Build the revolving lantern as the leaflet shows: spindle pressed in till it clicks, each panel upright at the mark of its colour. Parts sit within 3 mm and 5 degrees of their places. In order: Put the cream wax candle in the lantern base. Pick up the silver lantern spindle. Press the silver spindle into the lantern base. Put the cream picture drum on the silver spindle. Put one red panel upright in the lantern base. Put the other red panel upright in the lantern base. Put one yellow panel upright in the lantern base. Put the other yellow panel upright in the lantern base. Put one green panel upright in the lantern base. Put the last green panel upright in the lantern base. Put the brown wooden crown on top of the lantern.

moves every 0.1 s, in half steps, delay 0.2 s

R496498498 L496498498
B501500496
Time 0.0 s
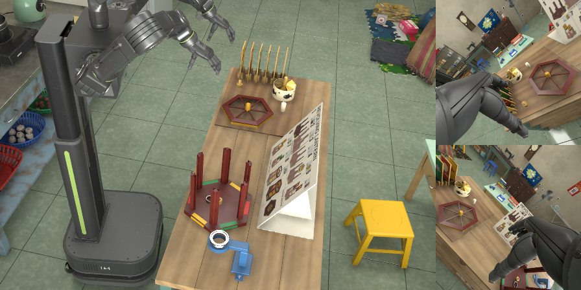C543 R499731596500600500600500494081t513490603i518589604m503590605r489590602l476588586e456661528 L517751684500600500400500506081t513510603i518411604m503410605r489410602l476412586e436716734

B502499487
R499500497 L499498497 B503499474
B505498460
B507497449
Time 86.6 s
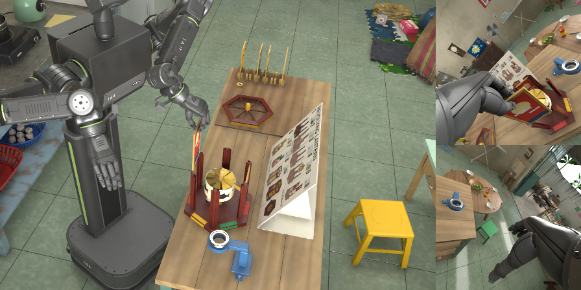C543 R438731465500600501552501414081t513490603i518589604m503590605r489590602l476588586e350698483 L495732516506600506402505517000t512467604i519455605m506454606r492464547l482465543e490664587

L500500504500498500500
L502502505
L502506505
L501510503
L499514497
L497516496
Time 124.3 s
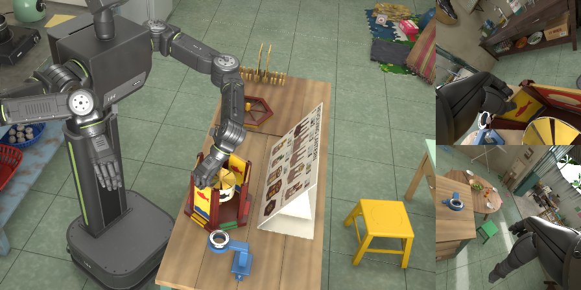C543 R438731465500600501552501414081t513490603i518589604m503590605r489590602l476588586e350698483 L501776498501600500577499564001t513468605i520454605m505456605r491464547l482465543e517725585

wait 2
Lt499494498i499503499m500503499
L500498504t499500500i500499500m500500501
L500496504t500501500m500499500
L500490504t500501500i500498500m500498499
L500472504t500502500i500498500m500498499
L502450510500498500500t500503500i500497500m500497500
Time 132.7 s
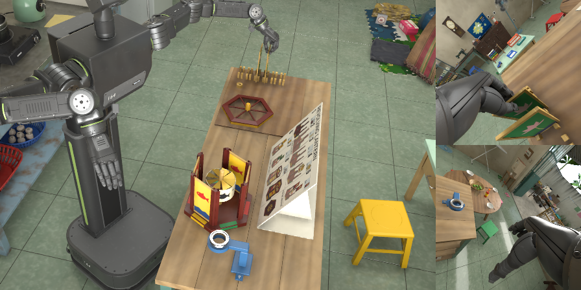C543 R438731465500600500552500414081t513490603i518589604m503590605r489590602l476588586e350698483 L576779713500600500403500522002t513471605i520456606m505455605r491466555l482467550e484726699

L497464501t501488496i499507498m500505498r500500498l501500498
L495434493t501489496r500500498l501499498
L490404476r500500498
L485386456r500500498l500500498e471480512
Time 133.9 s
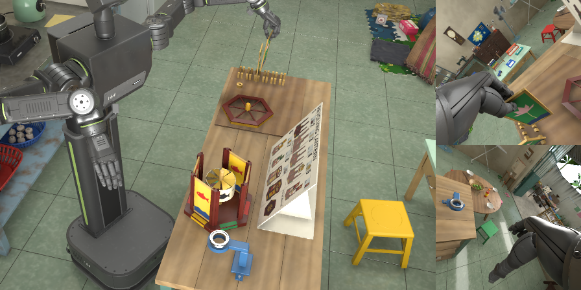C543 R438731465500600500552500414081t513490603i518589604m503590605r489590602l476588586e350698483 L569747684501600501404500528000t513469604i521457606m505456605r492466548l482466544e475718703

L461482361498520499500e514502494
L461482361498522499500
L461482361500522500500r500499500l500499499
L461482361500522500500
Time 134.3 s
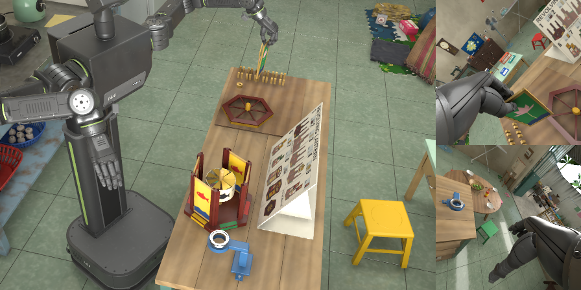C543 R438731465500600500552500414081t513490603i518589604m503590605r489590602l476588586e350698483 L564744665502600501407501537000t513470604i521457606m505456605r492466547l482465543e476718703

L461482361500522500500
L461482361498520499500
L461482361498520499500
L460482363498520499500
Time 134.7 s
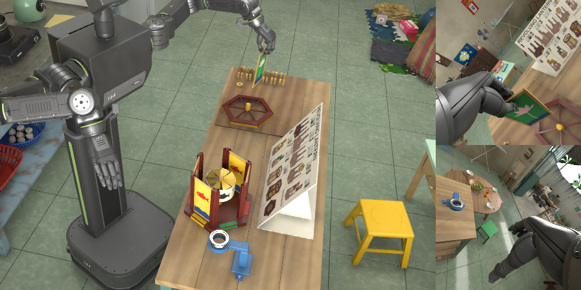C543 R438731465500600500552500414081t513490603i518589604m503590605r489590602l476588586e350698483 L558741639503600502413501549000t513469604i521457606m505456605r492465547l481464543e484716700

L462482364498522499500
L462480364500522500500
L462482364500522500500i497507497r500499499
L462480364498520499500
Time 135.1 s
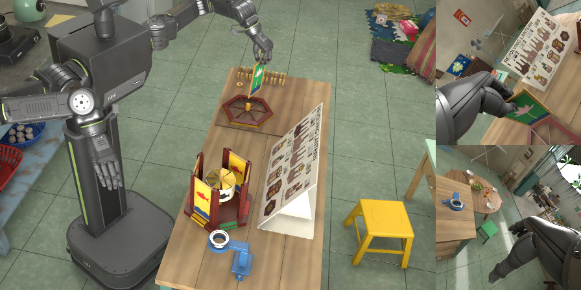C543 R438731465500600500552500414081t513490603i518589604m503590605r489590602l476588586e350698483 L553738619503600502418502558000t513469604i521457606m505456605r492465547l481464543e493715695

L461482366498520499500
L461480366499520497500e585492405
L459482365499520497500e580486397
L460480363499520497500e573472389
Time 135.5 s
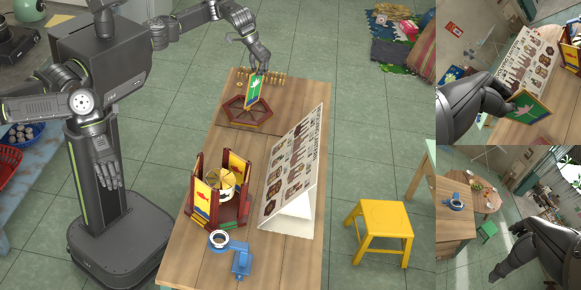C543 R438731465500600500552500414081t513490603i518589604m503590605r489590602l476588586e350698483 L547735594504600501427502568000t513469604i520457606m505456605r492464547l481464542e512715679

L462480364499520497500e561458390
L461480366499522497500e549442388
L461482366499522497500e537432388
L461484366499520497500e526428387
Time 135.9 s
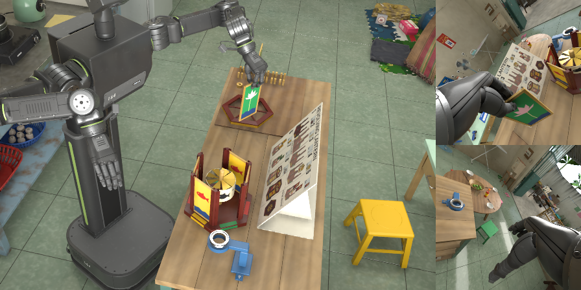C543 R438731465500600500552500414081t513490603i518589604m503590605r489590602l476588586e350698483 L541732571505600501435502576000t512469604i520457606m505456605r492464547l481464542e523709661

L462486367499520497500e519438383
L462490367498520499500e513454378
L463492365498520499500e508468375
L463496365496520498500e502480372
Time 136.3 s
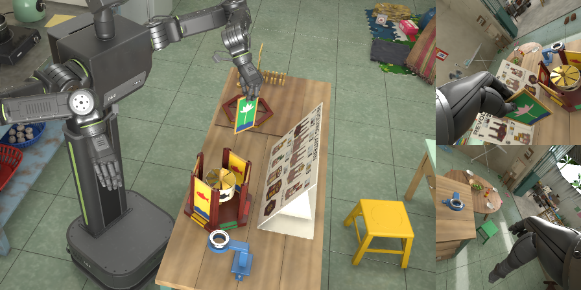C543 R438731465500600500552500414081t513490603i518589604m503590605r489590602l476588586e350698483 L535730548506600501444502583000t512469604i520457606m505456605r492464547l481464542e528698642

L463498365496520498500e495488373
L463500365496520498500e488494374
L461500366496520498500e480498372
L461500366497522496500e471502371
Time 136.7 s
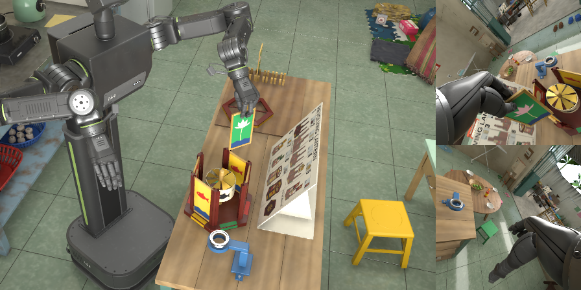C543 R438731465500600500552500414081t513490603i518589604m503590605r489590602l476588586e350698483 L530729529506600501453502588000t512469604i520457606m505456605r492464547l481464542e528695626

L462500367497522496500e462506371
L467500376496520498500e457508382
L472502395496516498500e458512400
L480504423496512498500e467516426
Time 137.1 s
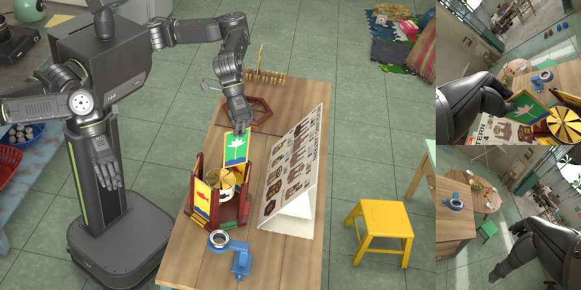C543 R438731465500600500552501414081t513490603i518589604m503590605r489590602l476588586e350698483 L523729503508600500465503594000t512469604i520457606m505456605r492464547l481464542e522695600

L487508452e479522450
L494510477
L499508493497502501500
L500504500
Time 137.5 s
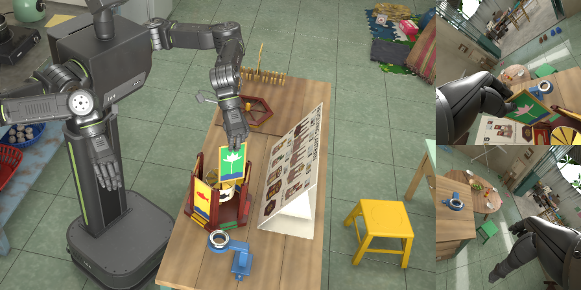C543 R438731465500600501552501414081t513490603i518589604m503590605r489590602l476588586e350698483 L521730493508600499470503595000t512469604i520457606m505456605r492464547l481464542e518697591

hold
hold
hold
hold
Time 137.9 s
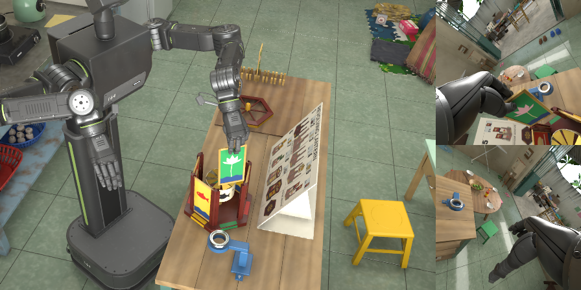C543 R438731465500600501552501414081t513490603i518589604m503590605r489590602l476588586e350698483 L521731492508600498471504595000t512469604i520457606m505456605r492464547l481464542e518698590

hold
L502500505
L502500508
hold
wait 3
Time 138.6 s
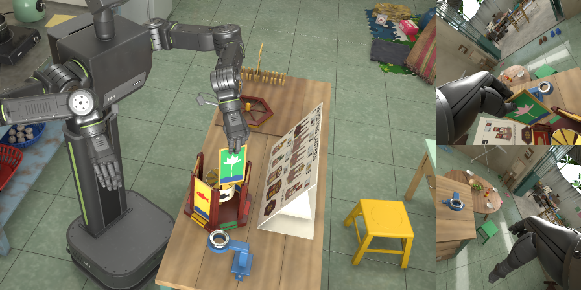C543 R438731465500600501552501414081t513490603i518589604m503590605r489590602l476588586e350698483 L521732492508600498471504596000t512470604i520457606m505456605r492464547l481464542e518698590

L501502498500492500500
L501506494498486499500
L502508492498486499500
L500506496499490497500
hold
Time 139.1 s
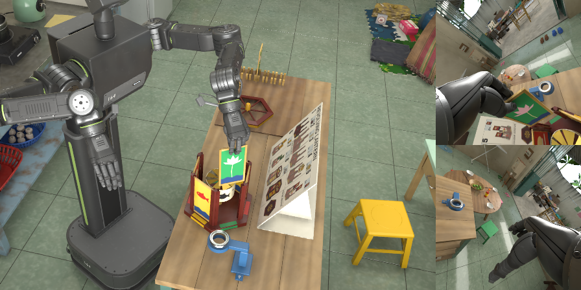C543 R438731465500600501552501414081t513490603i518589604m503590605r489590602l476588586e350698483 L521732492508600498467504594000t512470604i520457606m505456605r492464547l481464542e518698590

hold
hold
hold
L496504503
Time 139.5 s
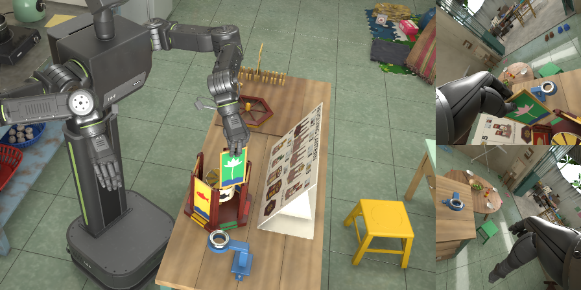C543 R438731465500600501552501414081t513490603i518589604m503590605r489590602l476588586e350698483 L521733491509600498463505593000t512470604i520457606m505456605r492464547l481464542e517698589

L495508502
L491514500
L491518500
L500518504498500504500
L510516507496500507500
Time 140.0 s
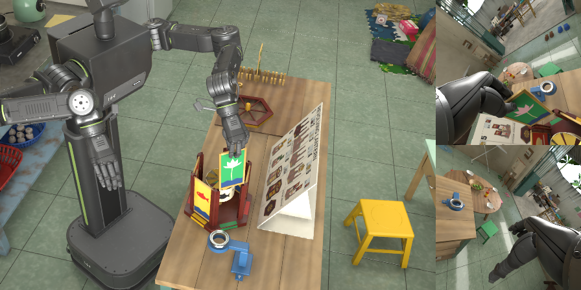C543 R438731465500600501552501414081t513490603i518589604m503590605r489590602l476588586e350698483 L521735490509600498463505593000t512470604i520457606m505456605r492464547l481464542e517699588

L511510508
L508506506
hold
hold
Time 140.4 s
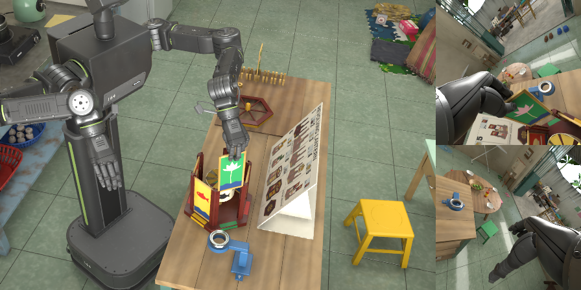C543 R438731465500600501552501414081t513490603i518589604m503590605r489590602l476588586e350698483 L521737491507600497463505593000t512470604i520457606m505456605r492464547l481464542e518701589

Lt503488496i499506498m499504499
hold
L502508508496500503500
L505524516493500505500
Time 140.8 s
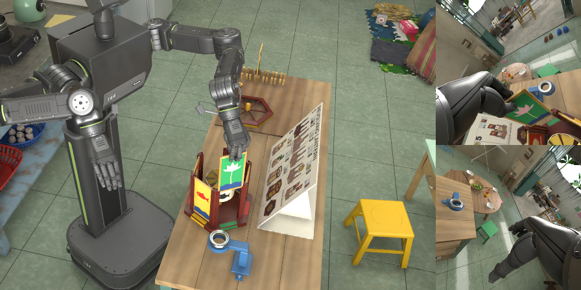C543 R438731465500600501552501414081t513490603i518589604m503590605r489590602l476588586e350698483 L522738491506600497463505593001t513469604i520457606m505455606r492464547l481464542e518701589

L505552521490500506500
L502586517
L502612510e513556509
L500628504e506558501
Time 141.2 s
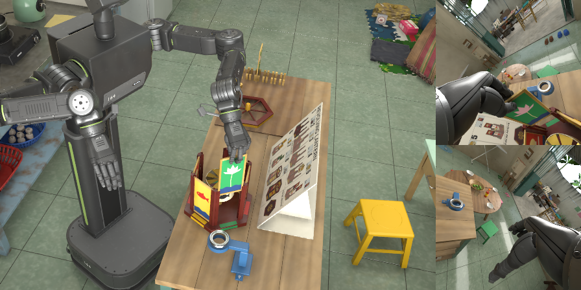C543 R438731465500600501552501414081t513490603i518589604m503590605r489590602l476588586e350698483 L522745493504600493463508593001t513469604i521457606m505455606r492464547l481464542e521706593

L498628504
L496624503
L497604505
L498578504
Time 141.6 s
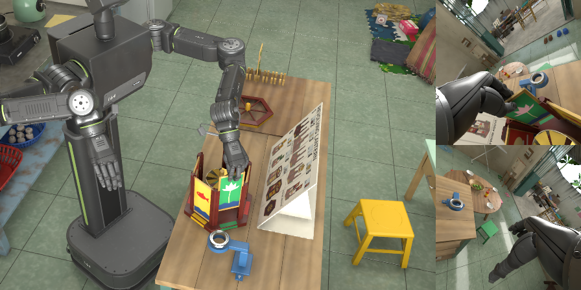C543 R438731465500600501552501414081t513490603i518589604m503590605r489590602l476588586e350698483 L522763493503600492463508593001t513469604i521457606m505455606r492464547l481464542e522713593

L498550504i498507497m500505497
L498528504
hold
hold
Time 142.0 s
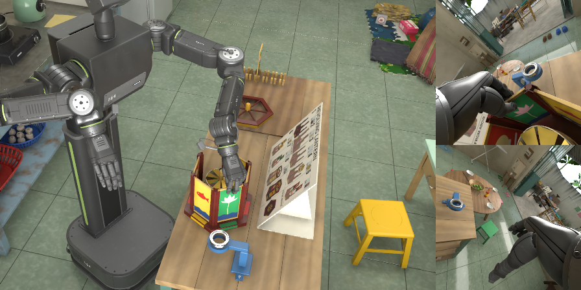C543 R438731465500600501552501414081t513490603i518589604m503590605r489590602l476588586e350698483 L522776493503600492463508593000t513469604i521457606m505456606r492464547l481464542e522722592

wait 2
Lt501494498i498503499m500502499
Lt499500500i500501500m500501500
L498496504t500501500i500499500m500499500
L498490504t500502500i501498500m500498500
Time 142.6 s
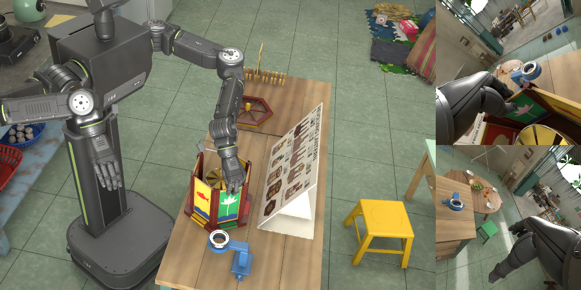C543 R438731465500600501552501414081t513490603i518589604m503590605r489590602l476588586e350698483 L522777493503600492463508593002t512470604i521456606m505455606r492464547l481464542e522722592

L500470504t501502500i500497500m500498500
L502450510t501502500i500497500m500497500
L508436540t500506500i500489499m500492500r500501503l500501503e520462535
Re500492500 L515436578t500505500i501485499e533458570
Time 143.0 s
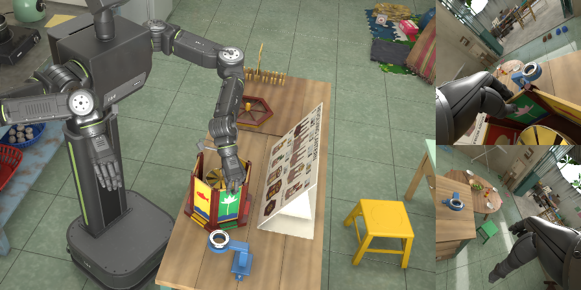C543 R438731465500600501552501414081t513490603i518589604m503590605r489590602l476588586e350698483 L522774493503600492463508593006t513473604i520456606m505453606r492464547l481464542e522720593

L524452612t500502500i500489496r500502506l500501503e541464601
L527474632502500501500i499495499r500501504l501502504
L528490639i499501500r500500502
L527496641504500502500i499503501m500500499r500500502l500500502
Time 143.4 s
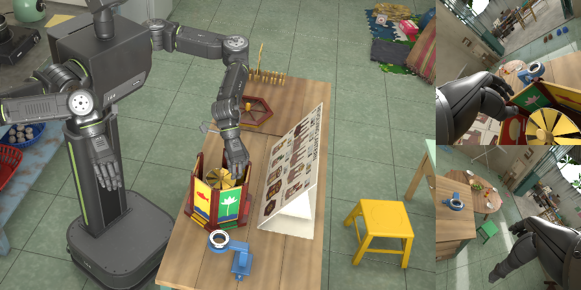C543 R438731465500600501552501414081t513490603i518589604m503590605r489590602l476588586e350698483 L525766505504600492463509592020t513477604i521443604m505446606r492466551l481466546e526715602

L527498641l500500501
L528498642504500502500l500500502e504496636
L527500644r500500502e494496635
L527500644504500502500
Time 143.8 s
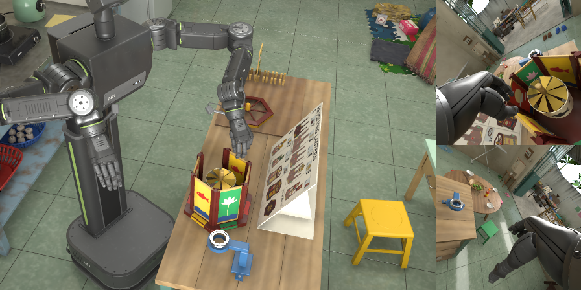C543 R438731465500600501552501414081t513490603i518589604m503590605r489590602l476588586e350698483 L530765530504600493463508592018t513476604i520445605m505446605r492466554l482467549e531714630

L527500644504498502500
L528498642504496502500
L528500642504492502500
L527500641504486502500
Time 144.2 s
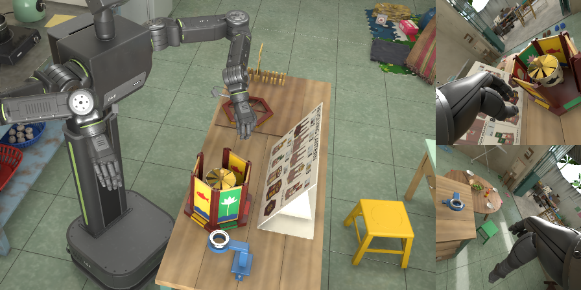C543 R438731465500600501552501414081t513490603i518589604m503590605r489590602l476588586e350698483 L534765553503600494462507592018t513476604i520445605m505446605r492466556l482467550e527715653

L526500643503482504500
L526500643504478502500
L528500642504476502500
L528500642504474502500
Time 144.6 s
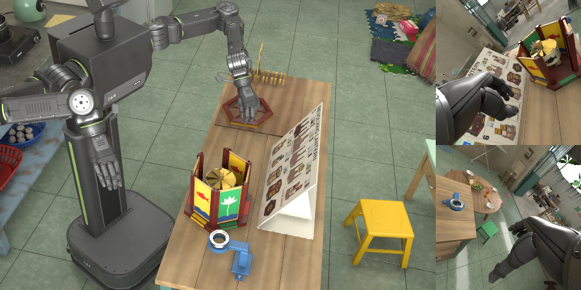C543 R438731465500600501552501414081t513490603i518589604m503590605r489590602l476588586e350698483 L539765576503600495454506589018t513476604i520445605m505446605r492466556l482467550e517717674

L527500641502474501500
L527500641502474501500
L527500641502474501500e398518572
L527500641504476502500
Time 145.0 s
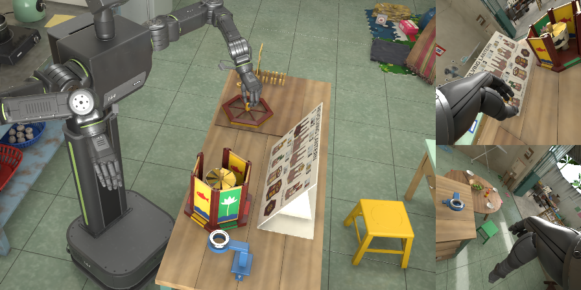C543 R438731465500600501552501414081t513490603i518589604m503590605r489590602l476588586e350698483 L543765596503600496443505582018t513476604i520445605m505446605r492466556l482467550e505719686

L527500641504476502500
L527500641504476502500
L527500641502474501500
L527498641502474501500e421512528
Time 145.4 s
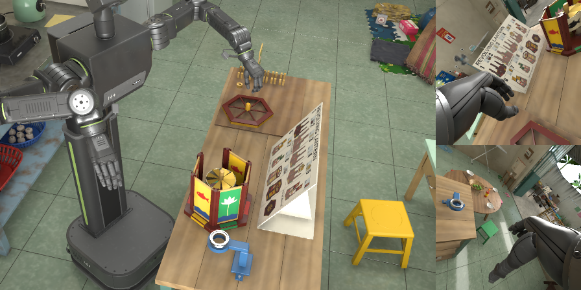C543 R438731465500600501552501414081t513490603i518589604m503590605r489590602l476588586e350697483 L548765622502600497431504572018t513476604i520445605m505446605r492466556l482467550e485722699

L527498641502474501500e432512521
L527498641502474501500e436512518
L527498641502476501500e448506513
L527498641502476501500e457508509
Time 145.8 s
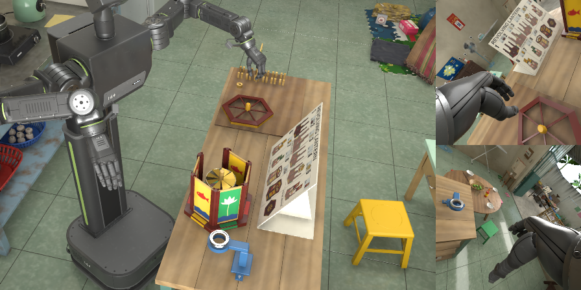C543 R438731465500600501552501414081t513490603i518589604m503590605r489590602l476588586e350697483 L552765645502600498421503562018t513476604i520445605m505446605r492466556l482467550e473723703

L527498641502476501500e468508505
L528498639502474501500
L526500638502474501500
L528500639502474501500
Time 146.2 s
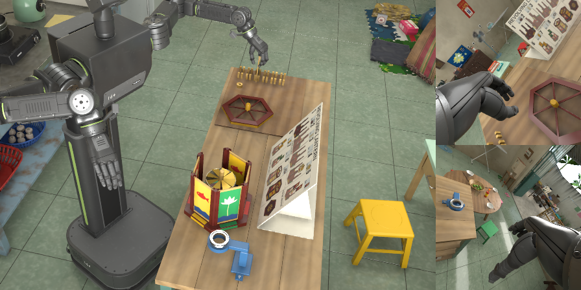C543 R438731465500600500552500414081t513490603i518589604m503590605r489590602l476588586e350697483 L557764668501600498414502550018t513476604i520445605m505446605r492466556l482467550e467725705

L528498639502474501500
L528498639504474502500e513502498
L528500639504474502500e522502496
L528500635502476501500e531504494
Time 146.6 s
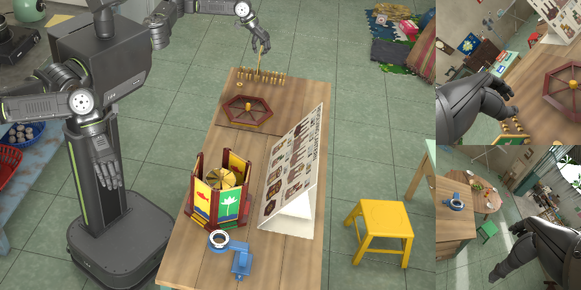C543 R438731465500600501552500414081t513490603i518589604m503590605r489590602l476588586e350697483 L561764691500600499407501537018t513476604i520445605m505446605r492466556l482467550e467725705

L523502619502478501500
L520504594503482499500
L512510563
L506514535503494499500
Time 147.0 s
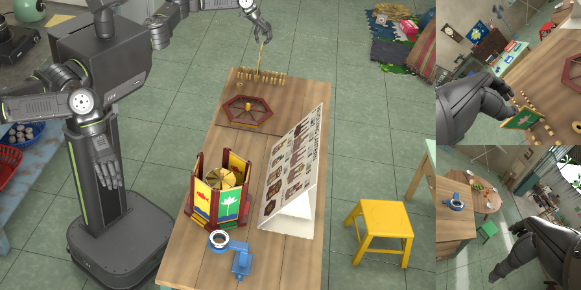C543 R438730466500600500552500414081t513490603i518589604m503590605r489590602l476588586e350697483 L565765711500600498403500525018t513476604i520445605m505446605r492466556l482467550e471725704

L503512515
hold
L499502502
hold
